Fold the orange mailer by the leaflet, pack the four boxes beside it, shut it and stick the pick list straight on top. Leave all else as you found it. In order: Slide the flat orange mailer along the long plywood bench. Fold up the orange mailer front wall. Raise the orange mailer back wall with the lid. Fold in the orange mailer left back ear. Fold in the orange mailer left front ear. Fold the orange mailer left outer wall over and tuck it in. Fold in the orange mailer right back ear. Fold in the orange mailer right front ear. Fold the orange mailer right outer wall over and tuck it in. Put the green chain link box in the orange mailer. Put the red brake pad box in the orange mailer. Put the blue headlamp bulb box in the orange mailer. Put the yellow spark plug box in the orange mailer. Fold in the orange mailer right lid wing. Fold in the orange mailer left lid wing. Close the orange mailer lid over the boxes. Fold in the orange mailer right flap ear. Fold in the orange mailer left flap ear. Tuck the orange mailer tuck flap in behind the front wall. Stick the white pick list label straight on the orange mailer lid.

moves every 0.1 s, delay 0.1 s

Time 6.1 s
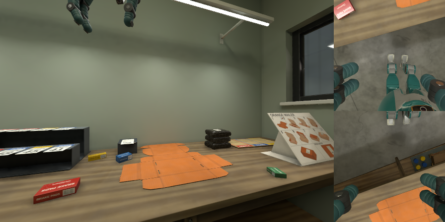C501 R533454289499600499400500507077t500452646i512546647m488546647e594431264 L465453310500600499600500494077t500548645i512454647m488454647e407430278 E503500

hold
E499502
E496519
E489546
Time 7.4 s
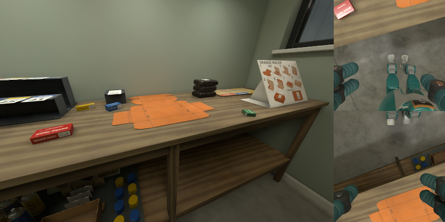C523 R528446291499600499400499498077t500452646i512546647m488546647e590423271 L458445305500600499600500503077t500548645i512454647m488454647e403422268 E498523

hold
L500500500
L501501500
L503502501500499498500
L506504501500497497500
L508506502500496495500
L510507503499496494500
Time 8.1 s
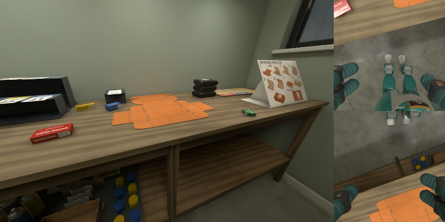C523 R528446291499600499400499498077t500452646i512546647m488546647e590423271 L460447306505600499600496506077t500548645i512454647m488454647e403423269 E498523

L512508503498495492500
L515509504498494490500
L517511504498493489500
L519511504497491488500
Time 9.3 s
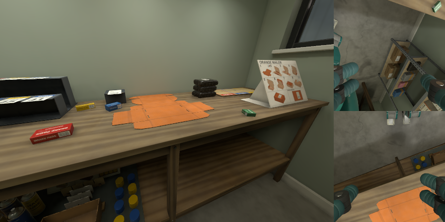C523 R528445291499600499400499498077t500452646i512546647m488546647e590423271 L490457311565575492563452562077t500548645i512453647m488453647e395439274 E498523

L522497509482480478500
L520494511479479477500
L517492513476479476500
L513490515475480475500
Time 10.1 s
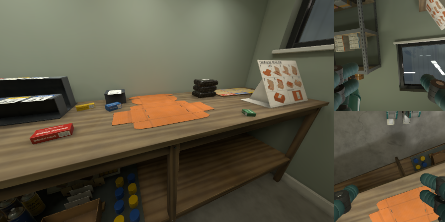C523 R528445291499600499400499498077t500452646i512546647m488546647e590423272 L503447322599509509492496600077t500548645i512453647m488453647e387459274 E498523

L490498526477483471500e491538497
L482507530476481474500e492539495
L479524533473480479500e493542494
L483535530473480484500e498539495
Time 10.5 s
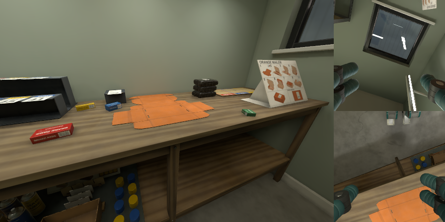C523 R528445291499600499400499498077t500452646i512546647m488546647e590423271 L496450336590482538471540587077t500548645i512453647m488453647e383475272 E498523

L492552523472481490500e502539497
L498568513470484497500e505539497
L501579502468487502500e507539496
L503586489467490507500e507537494
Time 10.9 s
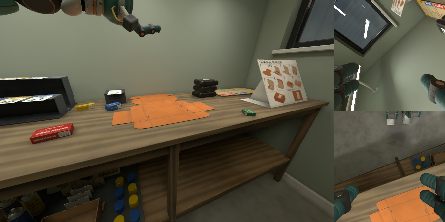C523 R528445291499600499400499498077t500452646i512546647m488546647e590423271 L494478343577500564457574551077t500548645i512453647m488453647e384492270 E498523

L503588476465493509500e507534493
L498576472460492505500e506524494
L490551482459486498500e504509498
L484527495464481492500e502495503
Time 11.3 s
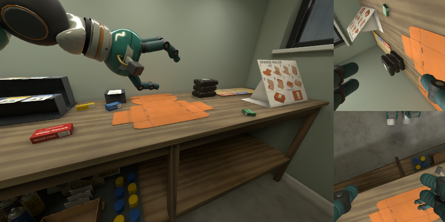C523 R528445291499600499400499498077t500452646i512546647m488546647e590423271 L493511333567542562449586497077t500548645i512453647m488453647e387503267 E498523

L482513502470478490500e500490505
L481509504473476490500e500490505
L481507503475476490500e500490505
L481507501476475490500e500490504
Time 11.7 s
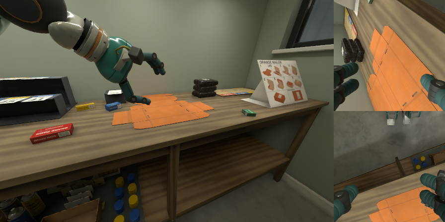C523 R528445291499600499400499498077t500452646i512546647m488546647e590423271 L484516334553559561472580447077t500548645i512453647m488453647e387499269 E498523

L481506499478475491500e500492504
L482503498480475491500e500491504
L482505497481475492500e500492504
L482503497483475493500e501492503
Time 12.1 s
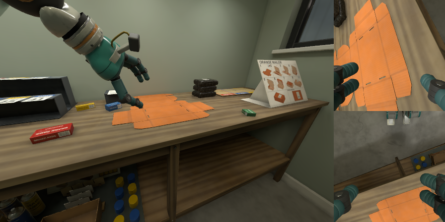C523 R528445291500600499400500498077t500452646i512546647m488546647e590423272 L476519333539572557508559420077t500548645i512453647m488453647e386495271 E498523

L482502496484475493500e501492503
L483502495486475494500e500492503
L484502494487476495500e500494503
L485500494489478495500e500493502
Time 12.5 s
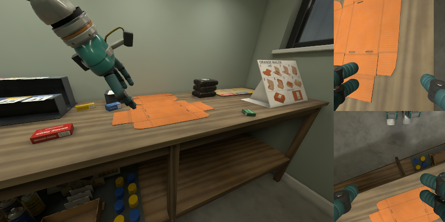C523 R528445291500600499400500498077t500452646i512546647m488546647e590423272 L468520331526581552543539418077t500548645i512453647m488453647e387492272 E498523

L485500494490479496500e500494502
L486500494491479497500e501494502
L487499495492480497500e501495502
L488498495493482497500e500495502
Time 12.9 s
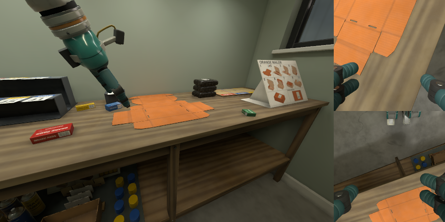C523 R528445291499600500400499498077t500452646i512546647m488546647e590423271 L461520329515587547569525432077t500548645i512453647m488453647e387490272 E498523

L489499495494484498500e500496502
L490498495495485498500e500495501
L491497495496486498500
L492498496497488499500
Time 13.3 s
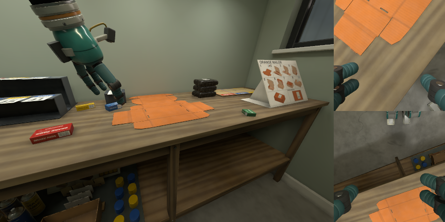C523 R528445291499600499400499498077t500452646i512546647m488546647e590423271 L457520326508590542584517448077t500548645i512453647m488453647e386488273 E498523

L493499497497490500500
L495499498497491500500
L496499498498493499500
L497499498499495499500
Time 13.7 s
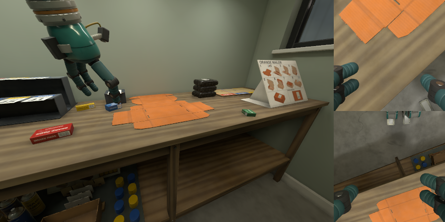C523 R528446291499600499400499498077t500452646i512546647m488546647e590423271 L454519325503592539590515459077t500548645i512453647m488453647e387488273 E498523

L497499498499497500500e498496500
hold
L500500500500499500500
hold
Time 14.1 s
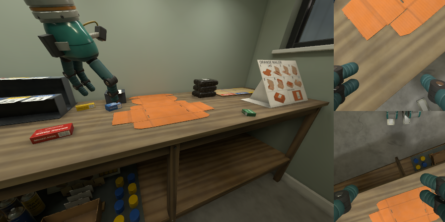C523 R528445291500600499400500498077t500452646i512546647m488546647e590423272 L453519325502592539591514461077t500548645i512453647m488453647e386487273 E498523

hold
R501507503500508502500e506498495
R502515507501515503500e511501494
R502518509501518504500e512505496
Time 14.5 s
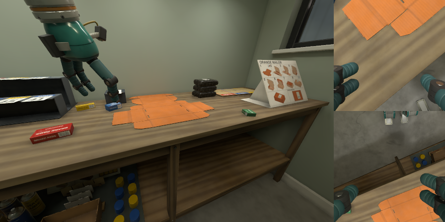C523 R528448292497600500400497509077t500452646i512546647m488546647e593423270 L453519325502592539591514462077t500548645i512453647m488453647e387487273 E498523

R502518509500518504500
R501517509500518504500
R501517509500518504500
R501517508501518504500
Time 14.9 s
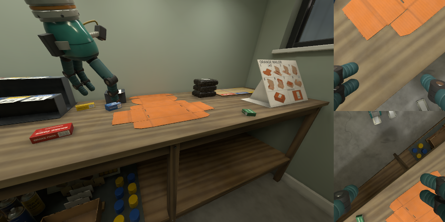C523 R529456296492600502407492536077t500452646i512546647m488546647e597426269 L453518325502592539591514462077t500548645i512453647m488453647e387487273 E498523

R502518508501518504500
R502518508500518504500
R502517509500518504500
R501517509501518504500
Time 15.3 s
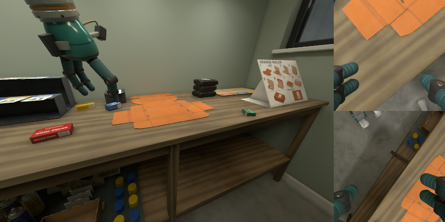C523 R530464300487599505421487560077t500452646i512546647m488546647e601429268 L453518325502592539591514462077t500548645i512453647m488453647e387487273 E498523

R501517508501518504500e508503495
R501517508501518504500e509503494
R501517508500518504500
R502518508500518504500
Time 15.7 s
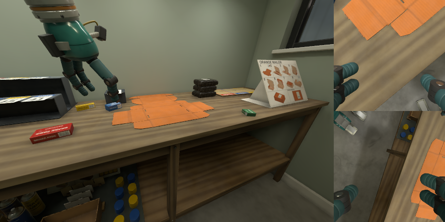C523 R530472304484598510441482579077t500452646i512546647m488546647e604431266 L453519325502592539591514462077t500548645i512453647m488453647e387487273 E498523

R502518509500518504500
R501517508501518504500
R501517508501518503500
R501517508501518503500
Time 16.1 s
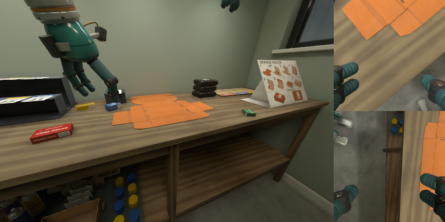C523 R531479308482597516466479592077t500452646i512546647m488546647e607434266 L453519325502592539591514462077t500548645i512453647m488453647e387487273 E498523

R501517509500518504500
R501518508500517504500
R501518508501518504500e503503499
R501517508501518504500e503501498
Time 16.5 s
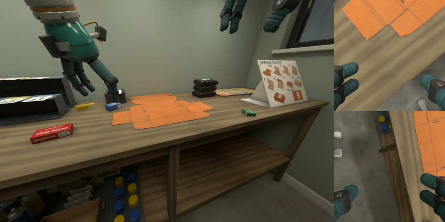C523 R531487312482596521494477597077t500452646i512546647m488546647e608436266 L453519325502592539591514462077t500548645i512453647m488453647e387487273 E498523

R501517508501518504500
R501517508500518504500
R501518508500518504500
R501517509501518504500
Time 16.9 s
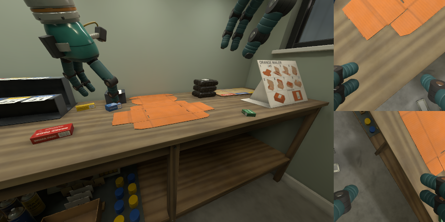C523 R532495315483595527522477595077t500452646i512546647m488546647e608438267 L453519325502592539591514462077t500548645i512453647m488453647e387487273 E498523

R501517509501518504500
R501517508500518504500
R500518508500518504500
R501518508501518503500
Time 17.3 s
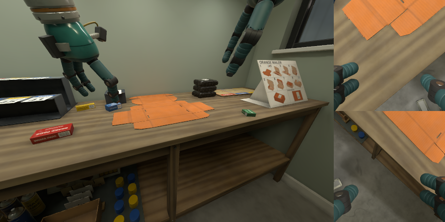C523 R532503319486594532548479585077t500452646i512546647m488546647e607441269 L453519325502592539591514462077t500548645i512453647m488453647e387487273 E498523

R501517508501518503500
R500517508501518504500e495502506
R501517509500518504500
R501517509500518504500
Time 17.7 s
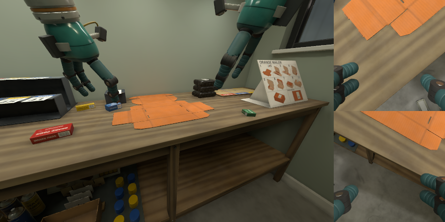C523 R533510323490593536570481568077t500452646i512546647m488546647e605442272 L453519325502592539591514462077t500548645i512453647m488453647e387487273 E498523

R501518509501518504500
R501517508501518504500
R500516507500516503500
R500510505500510502500
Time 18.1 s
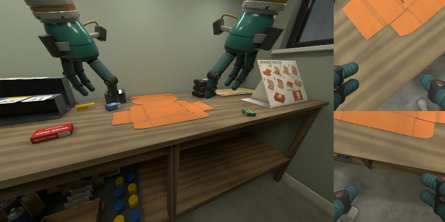C523 R533517327495592538587485547077t500452646i512546647m488546647e602446276 L453519325502592539591514462077t500548645i512453647m488453647e387487273 E498523

hold
hold
hold
B501499501
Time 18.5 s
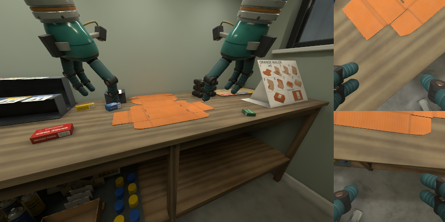C523 R533518327496592539588486544077t500452646i512546647m488546647e602447276 L453519325502592539591514462077t500548645i512453647m488453647e387487273 E498523

B503496503
B506491507
B509486511
B513481515
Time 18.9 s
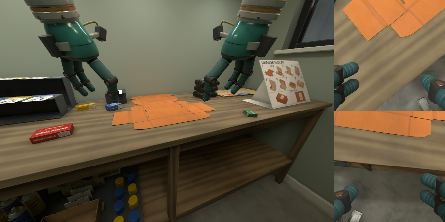C523 R533518327496592539588485545077t500452646i512546647m488546647e603447277 L453519325502592539591514462077t500548645i512453647m488453647e387487273 E498523

B516477518
B518473520
B520470522
B522468525
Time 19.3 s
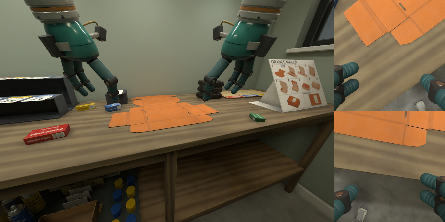C523 R533518327496592539588485545077t500452646i512546647m488546647e602447276 L453519325502592539591514462077t500548645i512453647m488453647e387487273 E498523

B524467527
B525465528
B525464528
B525464528
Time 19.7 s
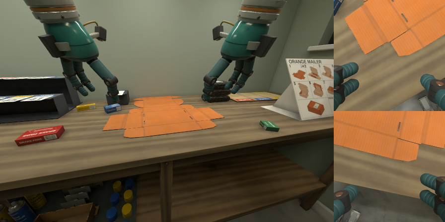C523 R533518327496592539588486545077t500452646i512546647m488546647e602447276 L453519325502592539591514462077t500548645i512453647m488453647e387487273 E498523

B525465528
B524466527
B522467525
B521470523
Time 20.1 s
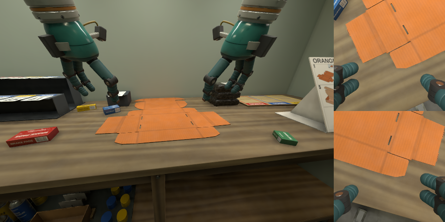C523 R533518327496592539588486545077t500452646i512546647m488546647e602446276 L453519325502592539591514462077t500548645i512453647m488453647e387487273 E498523

B519473521
B516477519
B513481516
B510485512
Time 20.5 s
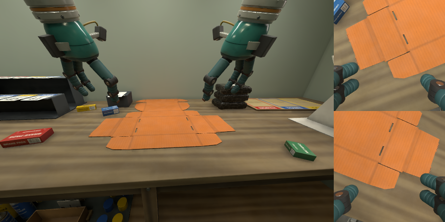C523 R533518327495592539588486545077t500452646i512546647m488546647e602446276 L453519325502592539591514462077t500548645i512453647m488453647e386487273 E498523

B507489508
B504494504
hold
hold
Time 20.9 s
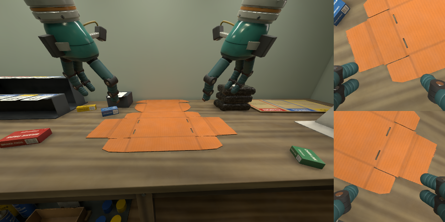C523 R533518327495592539588486545077t500452646i512546647m488546647e602446276 L453519325502592539591514462077t500548645i512453647m488453647e386487273 E498523

hold
hold
hold
hold
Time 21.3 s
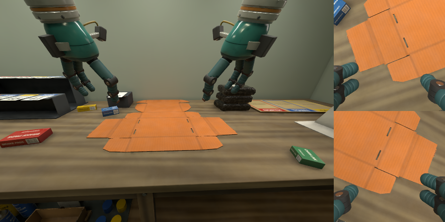C523 R533518327495592539588486545077t500452646i512546647m488546647e602447276 L453519325502592539591514462077t500548645i512453647m488453647e387487273 E498523

hold
R508509519500505500500 L492509517501492500500
R516518539500510500500 L484518534502485500500
R519522547500511500500 L481523540501483500500
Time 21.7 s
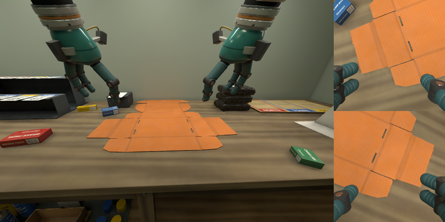C523 R537522335498592539591486538077t500452646i512546647m488546647e601450279 L450523332498592540595514473077t500548645i512453647m488453647e388489274 E498523

R519520546501511500500 L481521540502482500500
R519520544502511500500e486513512 L481520539503482501500
R519521545502511499500 L481520539503482501500
R519520546501511499500 L481520540503482500500
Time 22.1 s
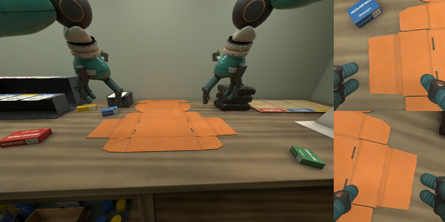C523 R546531355505592540596485522077t500452646i512546647m488546647e595457284 L442532349486591540599515499077t500548645i512453647m488453647e394492277 E498523

R519522545501512500500 L481523540503482500500
R518522543501511500500 L482523538503483501500e523503513
R516524539501509500500 L484524534502485501500e525502513
R512527529501507500500 L488526525502489500500e522506508
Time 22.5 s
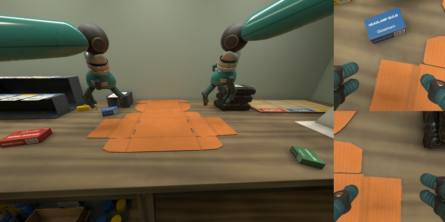C523 R554541373512592538599485507077t500452646i512546647m488546647e585467290 L433542366476590537596515525077t500548645i512453647m488453647e405494283 E498523

R507529518501505500500 L493528516502493500500e517509504
R503529509 L497528508
R501527503 L499526502501499500500
R500514501 L500514501
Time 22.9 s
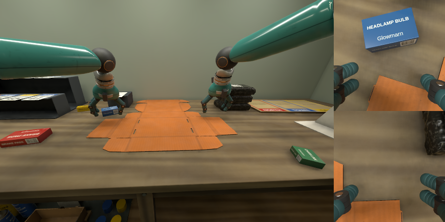C523 R557553378514592538599485502077t500452646i512546647m488546647e579476292 L432554370474589537594515531077t500548645i512453647m488453647e410498283 E498523

hold
hold
hold
R501503498 L500502498
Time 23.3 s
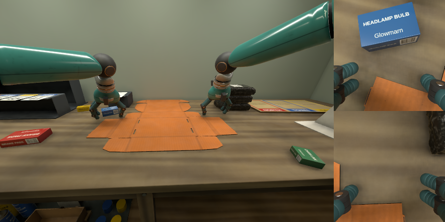C523 R557554378514591538599484502077t500452646i512546647m488546647e579477292 L432555370474589537594514531077t500548645i512453647m488453647e411499283 E498523

R502505495 L499504496
R502505493 L499504494
R501505492 L499505494
R501505494 L499504496
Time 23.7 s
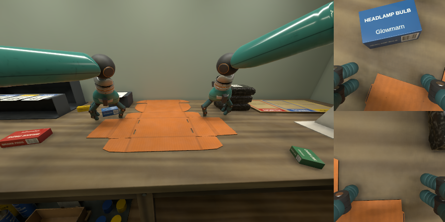C523 R557555376513591539599485502077t500452646i512546647m488546647e581476292 L431555369474589538594513532078t500549645i512453647m488453647e409500282 E498523

Lt500499501
L500504498
hold
B499500500
B491500500
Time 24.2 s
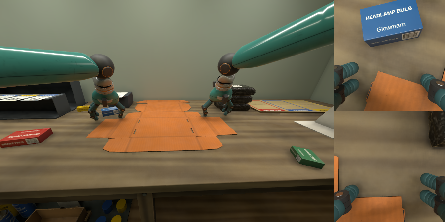C523 R557555376512591539599486502077t500452646i512546647m488546647e582476291 L431555368475589538594513532078t500548646i512453647m488453647e408500282 E498523

B477500500
Rt500499500 B461500500
B450500500
B446500500
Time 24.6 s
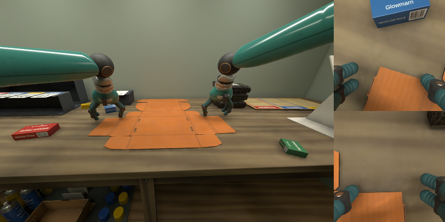C523 R557555376512591539599487501077t500452645i512546647m488546647e582476291 L432555368475589538594512532078t500548646i512453647m488453647e408500282 E498523

Lt500499500 B449501500
Rt500499500 B458501500
B472500500
B488500500
